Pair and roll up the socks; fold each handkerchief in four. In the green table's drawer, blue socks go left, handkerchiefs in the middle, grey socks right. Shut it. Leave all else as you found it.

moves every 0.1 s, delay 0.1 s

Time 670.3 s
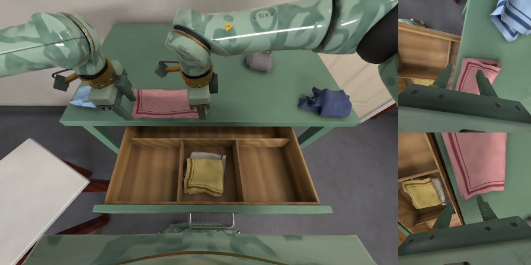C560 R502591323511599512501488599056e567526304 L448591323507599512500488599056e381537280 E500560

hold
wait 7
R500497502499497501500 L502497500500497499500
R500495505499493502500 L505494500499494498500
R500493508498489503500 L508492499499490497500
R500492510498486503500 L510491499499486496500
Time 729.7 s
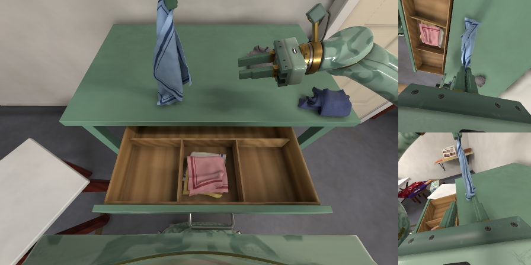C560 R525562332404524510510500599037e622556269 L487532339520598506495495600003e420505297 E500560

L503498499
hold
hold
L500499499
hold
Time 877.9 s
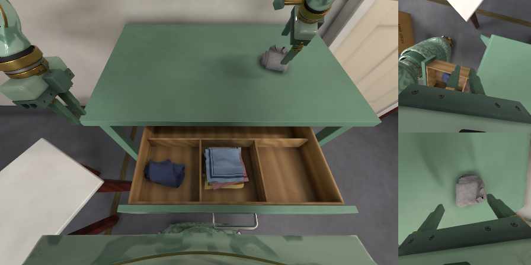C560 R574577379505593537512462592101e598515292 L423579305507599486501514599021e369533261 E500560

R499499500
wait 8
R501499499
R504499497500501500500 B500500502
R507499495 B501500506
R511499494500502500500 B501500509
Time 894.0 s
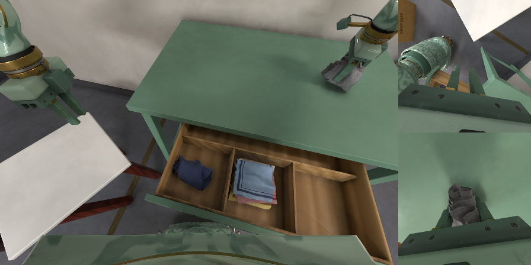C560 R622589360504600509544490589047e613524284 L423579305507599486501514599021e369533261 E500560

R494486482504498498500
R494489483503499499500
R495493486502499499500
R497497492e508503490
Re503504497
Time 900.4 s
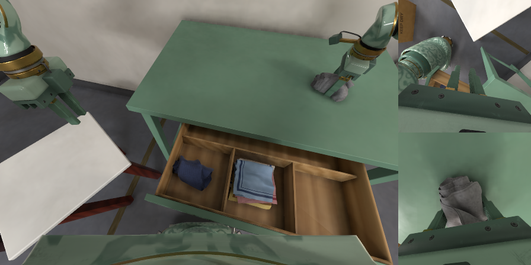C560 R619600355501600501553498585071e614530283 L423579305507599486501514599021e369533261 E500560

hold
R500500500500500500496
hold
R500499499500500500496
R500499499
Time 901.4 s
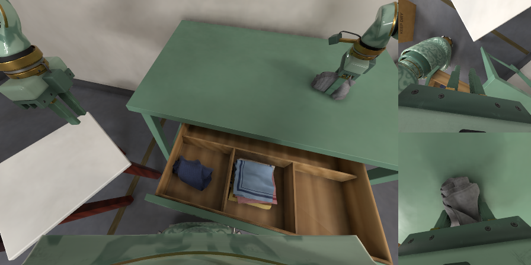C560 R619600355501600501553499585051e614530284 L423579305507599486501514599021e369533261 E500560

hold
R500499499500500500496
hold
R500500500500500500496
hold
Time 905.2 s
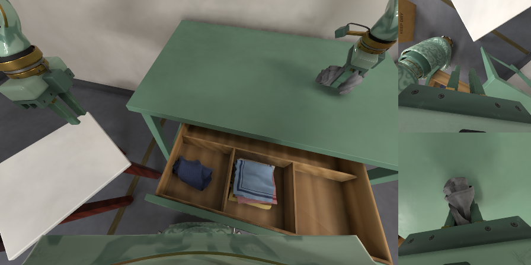C560 R619592353503600506551494586022e619524277 L423579305507599486501514599021e369533261 E500560

R494482482505496497500
R493485480505496497500
R492490479505495498500
R492494478504495499500
R492496477503496499500
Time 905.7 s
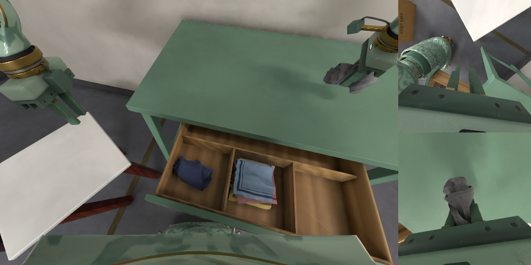C560 R616584344508598516543482589021e628522263 L423579305507599486501514599021e369533261 E500560

R492496477503496499500
R492496476504496499500
R493497476504496498506
R494498479502497498500
R495499484501497499500
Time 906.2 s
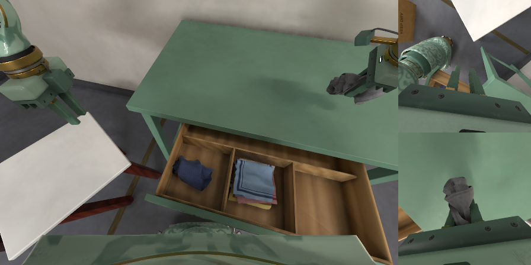C560 R612583331509597523536475590021e634525250 L423579306507599486501514599021e369533261 E500560

R497500492
hold
hold
hold
R500499499
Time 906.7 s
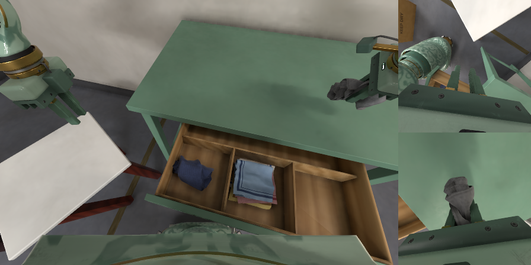C560 R611583328509597524534474590021e635526248 L423579305507599486501514599021e369533261 E500560

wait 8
R499499501
R498499503 B499500498
R497499506501499500500 B497500496
R496500509501498500500 B495501494
R493500512500498500500 B493501492
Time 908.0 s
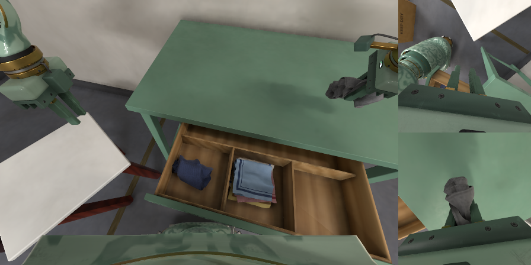C560 R609583331509597524533474591021e634525251 L423579305507599486501514599021e369533261 E500560

R490499516500498500500 B491501490
R490499518500497500500 B490501489
R489499521501497500500 B489501487
R487499523501497500500 B487501486
R485499525500497500500 B486501484
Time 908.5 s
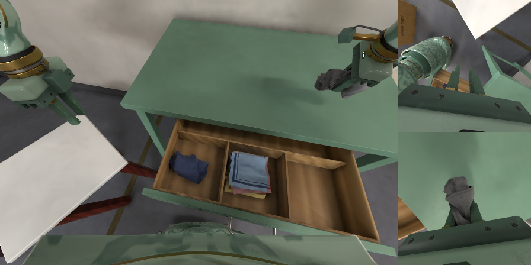C560 R603583341508597524529474592021e629522262 L423579305507599486501514599021e369533261 E500560

R484499526501496500500 B485501483
R483499528501496500500 B485502482
R482499528501496500500 B484502481
R480499529501496500500 B483502481
R481500527501496500500 B484502481
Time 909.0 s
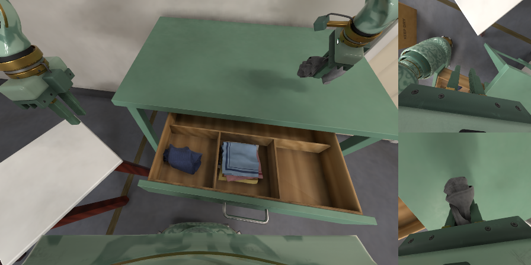C560 R594583357506597525523474594021e619520276 L423579305507599486501514599021e369533261 E500560

R480499528500496500500 B484502481
R480499527500496500500 B484501482
R480499526501496499500 B484501482
R482499524501496499500 B485502483
R483499522501497500500 B487502484
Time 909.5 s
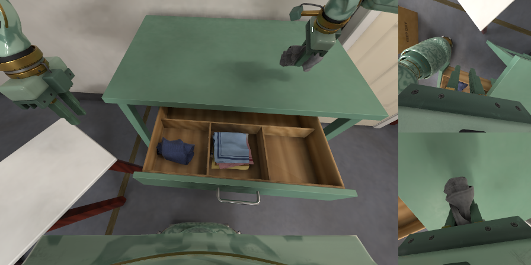C560 R583583371504597525516475595021e605521290 L423579306506599486501514599021e369533262 E500560

R483499521501497500500 B488501485
R485500518501497500500 B489501487
R487499515501497500500 B490501489
R489498513 B491501490
R491499510500498500500 B493500492
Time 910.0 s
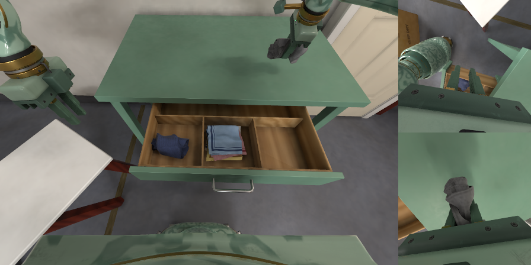C560 R575582381503597526512474596021e594524297 L423579306507599486501514599021e369533262 E500560

R493500508 B495500494
R496499505 B497500497
R498499502
hold
hold
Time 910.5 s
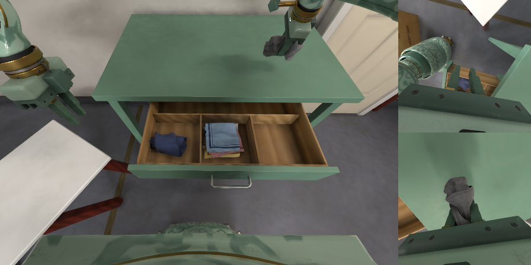C560 R573583383502597526511474596021e590524298 L423579305507599486501514599021e369533261 E500560

hold
hold
R500499492
R499499484499499500500
R500499475498498500500
R499499468497498500500
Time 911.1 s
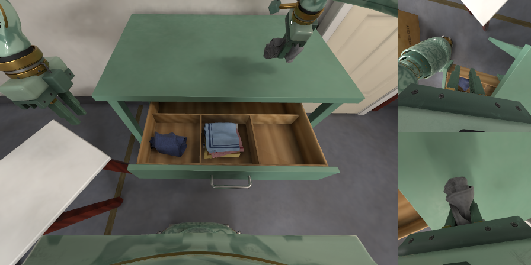C560 R573583377502597525510475596021e596522295 L423579305507599486501514599021e369533261 E500560

R499500464497498501500
R498500464496498501500
R498500464496498500500
R498500465496498500500
R498500466496498500500
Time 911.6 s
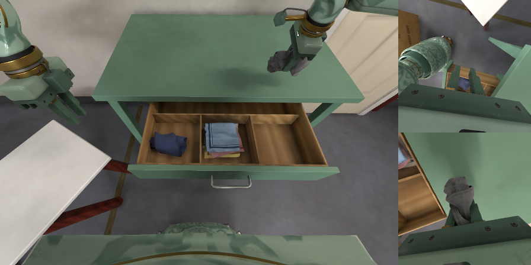C560 R572583359501598520507480598021e609519286 L423579305507599486501514599021e369533261 E500560

R499500466497498500500
R499500465497498500500
R498501465496498501500
R498501465496498501500
R498502464496499500500
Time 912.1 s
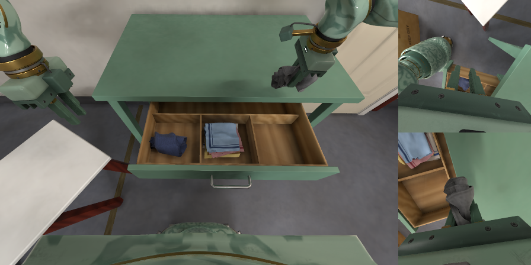C560 R571584341500599515504485599021e617518277 L423579305507599486501514599021e369533261 E500560

R498504462496499500500
R498506460496499500500
R498508461496499500500
R498510464496499500500
R498511470496499500500
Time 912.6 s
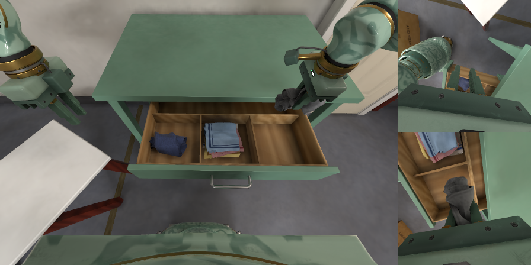C560 R570588321500600509502491600021e624521269 L423579306507599486501514599021e369533261 E500560

R498513477496499500500e504502495
R498518484496499501500
R499522489
R500528492498500500500
R499532494498500500500
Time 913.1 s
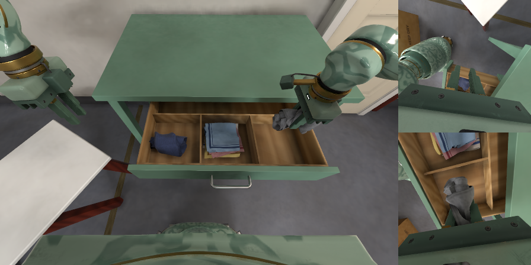C560 R569599313500600504501496600021e625524269 L423579305507599486501514599021e369533261 E500560

R499528496
R500521498499500500500
R500511498
hold
hold
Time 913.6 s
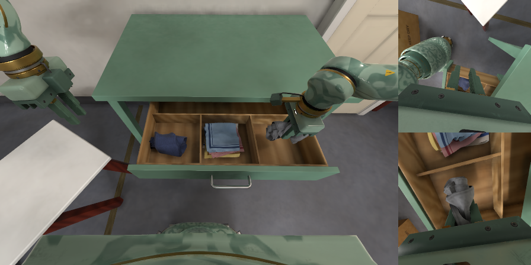C560 R569609312500600502502498600021e624529271 L423579305507599486501514599021e369533261 E500560

R500499500
hold
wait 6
R500504499
R500509499
R501514499499500500500
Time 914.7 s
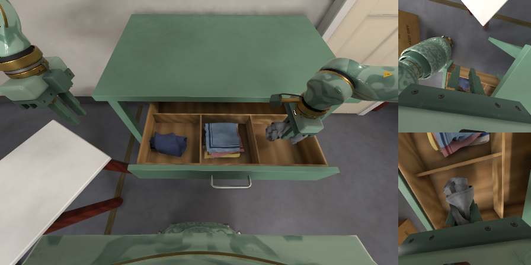C560 R569611312500600502502498600021e624529271 L423579305507599486501514599021e369533261 E500560

R502517499
R502519498499499501500
R502519498499499501500
R503519499
R504519499
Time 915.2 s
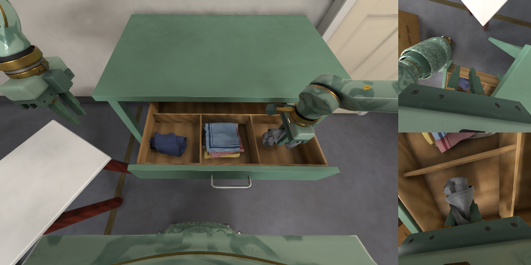C560 R570621311500600500501500600021e623534273 L423579305507599486501514599021e369533261 E500560

R505520499500500500500
R506520499
R508515499
R511509499
R513504499
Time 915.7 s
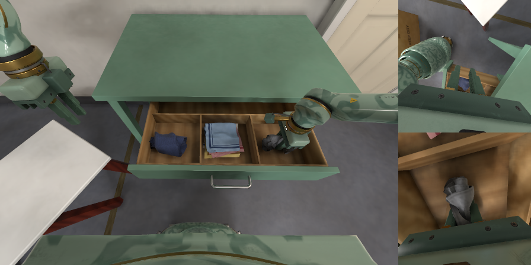C560 R574630311500600500502500600021e624538272 L423579305507599486501514599021e369533261 E500560

R512501499e503498495
R507500500e501495499
Re500498500
hold
hold
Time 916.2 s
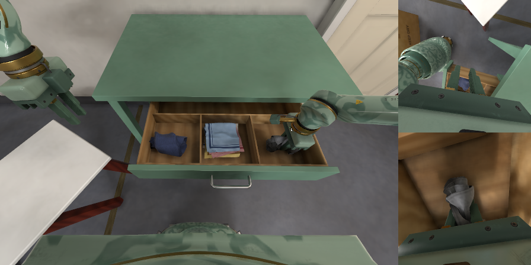C560 R578631311500600500502500600021e625538271 L423579306507599486501514599021e369533262 E500560

hold
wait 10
R502500499500500500510
R504500499500500500525
R504500499
R502499500500500500518
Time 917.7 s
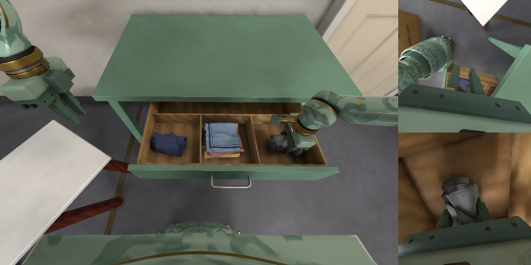C560 R579631311500600500502500600046e625538270 L423579306507599486501514599021e369533262 E500560

R501499500
R500499500500500500520
R500500500
R500500500500500500518
R500499499
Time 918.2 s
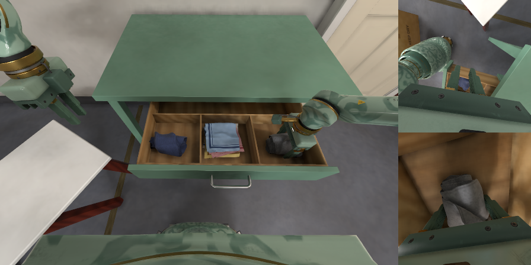C560 R579631311500600500502500600102e625538270 L423579306507599486501514599021e369533261 E500560

R500497499500500500508
R500494500
R499492500
R499488500
R499484500
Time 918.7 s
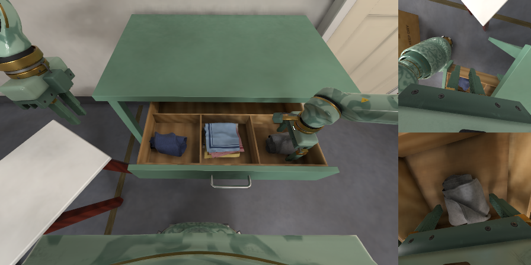C560 R579627311500600500502500600110e626536269 L423579306507599486501514599021e369533261 E500560

R499476500
R499470499
R498468500
R496468500
R495468499
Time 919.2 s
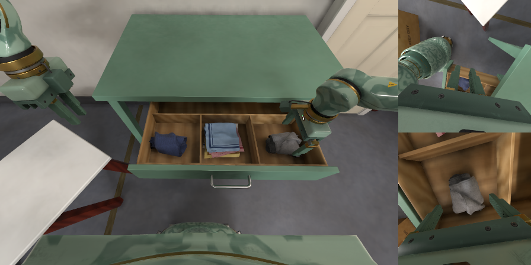C560 R578612311499600500502500600110e628531265 L423579306507599486501514599021e369533262 E500560

R494469498
R491469497
R490470497500500499500
R491475498e497485502
R494482499e497488502
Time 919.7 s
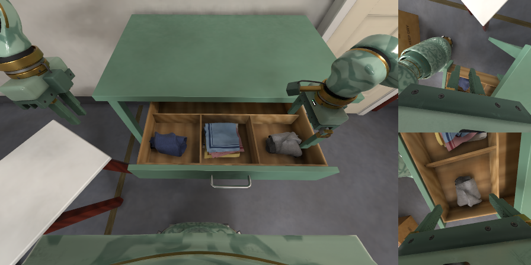C560 R573596310500600500502500600110e628524265 L423580306507599486501514599021e369533262 E500560

R497491499e499495501
hold
hold
R500499499
hold
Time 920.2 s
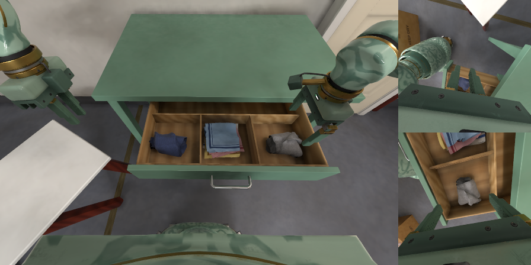C560 R572593310500600500502500600110e627523265 L423579305507599486501514599021e369533261 E500560

hold
hold
hold
R501500499
hold
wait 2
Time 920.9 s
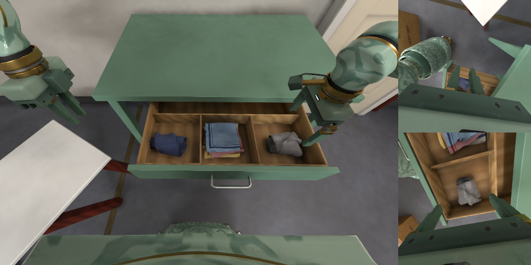C560 R573594310500600500502500600110e627523265 L423579305507599486501514599021e369533261 E500560

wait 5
R494498496500500499496
R487497491499500498500
R480496486498500497496
R475496482498500496500
R473496481498500495496
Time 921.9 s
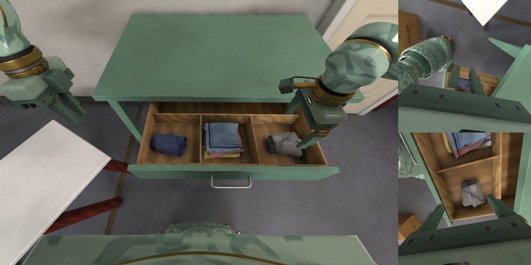C560 R564592304505600498502502600102e623520270 L423579305507599486501514599021e369533261 E500560

R473497481498500496500
R473498480498500496496
R474499480497499496500
R473499481497499496496
R473499481498500496500
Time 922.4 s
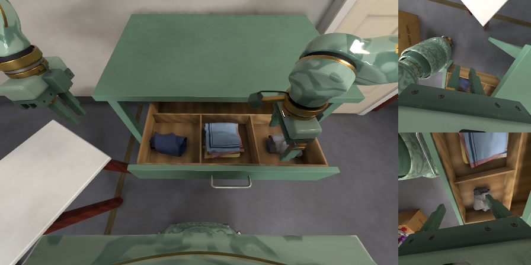C560 R550592294513599494501506600090e611517284 L423579305507599486501514599021e369533261 E500560

R472500480499500496496
R470502478500500497500
R469505478501500498496
R468507478501500498500
R468509478501499498496
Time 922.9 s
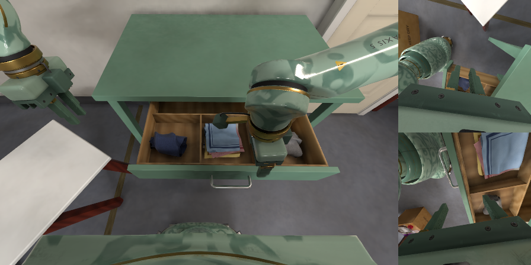C560 R533594283520598494502505600082e591519297 L423579305507599486501514599021e369533261 E500560

R469510479501499498500
R473512481500500498496
R477514483500500498500
R485516488501500498496
R493518492502500498500
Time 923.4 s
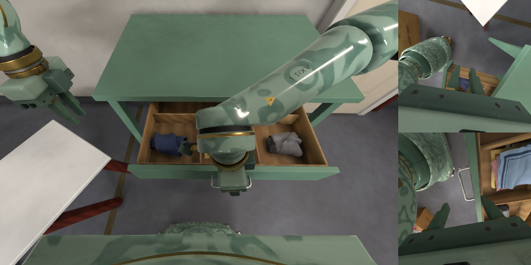C560 R520601273525597496502504600070e569526304 L423579305507599486501514599021e369533261 E500560

R500523495502500499496
R505527497502500500500
R507526498502500501496
R508521498
R508522497498499500496
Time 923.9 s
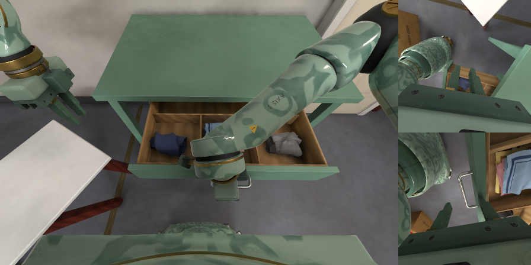C560 R520610273525597503502496600063e566531306 L423579306507599487501513599021e369533262 E500560

R501501502500500500500
R500501501499500500504
hold
R501500498
hold
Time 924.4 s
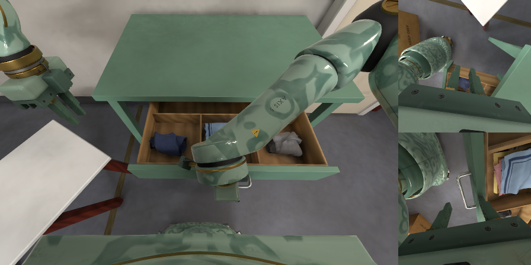C560 R520609273525597504502495600063e565530305 L423579305507599486501514599021e369533261 E500560

hold
hold
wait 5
R501496499
R501492499
R500491500
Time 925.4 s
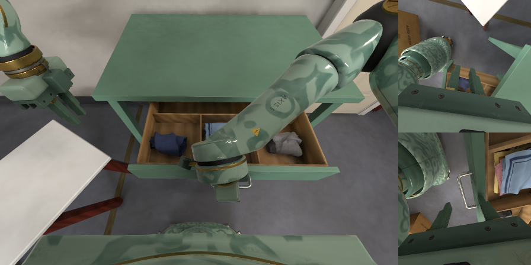C560 R520608273525597503502496600063e566529305 L423579305507599486501514599021e369533261 E500560

R500492500499500500461
R499494498497500499500
R498496496495500499500
R498498496496500499500
hold
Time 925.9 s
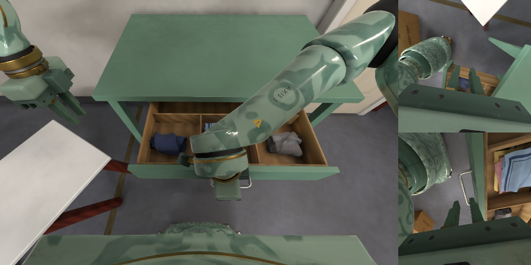C560 R520605272526597498502501600024e566528305 L423579305507599486501514599021e369533261 E500560

hold
hold
R500500500
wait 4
R501503500
R502508500
R504512501
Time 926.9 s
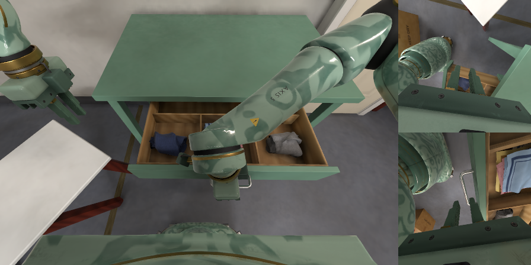C560 R520606272526597498502502600024e566529305 L423579305507599486501514599021e369533261 E500560

R504515501
R504516501
R505516500
R505516500
R505517500501500500500
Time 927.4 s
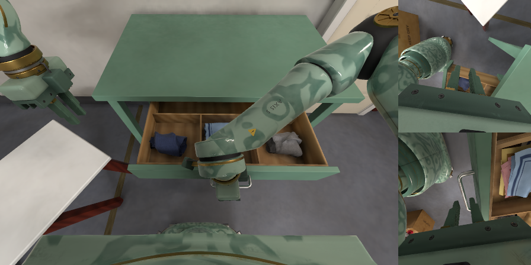C560 R522616273526597498502502600024e567535305 L423579305507599486501514599021e369533261 E500560

R504517500
R504515500
R504512499501500500500
R503509499
R501505499
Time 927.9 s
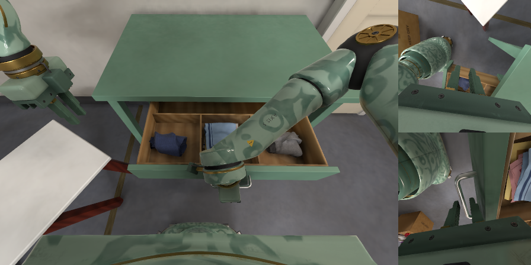C560 R525624273526596500502500600024e567539305 L423579305507599486501514599021e369533261 E500560

hold
hold
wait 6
R500499505501500500494
R500500510501500500490
R500500516502500501500
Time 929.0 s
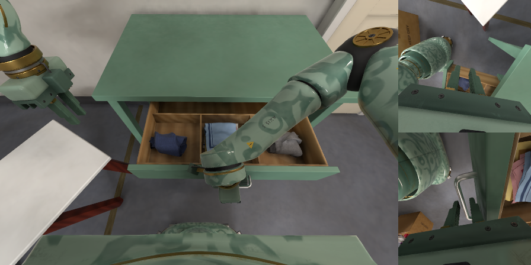C560 R525624274526596500502500600014e568539305 L423579305507599486501514599021e369533261 E500560

R500500522504500501500
R500500525505500501500
R500500525505500501500
R500500524505500501500
R501500524505500501500
